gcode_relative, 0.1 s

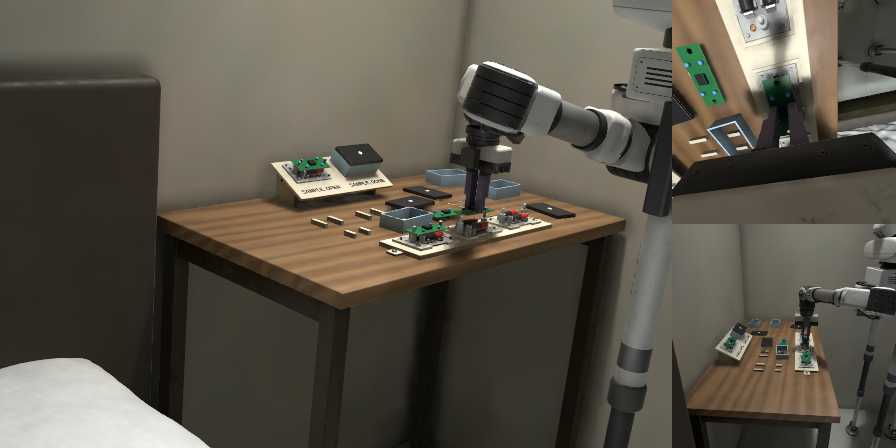R 534 57 66, -1 0 -100, -100 0 1, 13. Base. Camera -472 1489 480, 67 -70 -27, -70 -71 9

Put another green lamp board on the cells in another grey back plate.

G91 G1 X0.0 Y0.0 Z-2.6 A0.0 B0.0 C0.0 S10.1
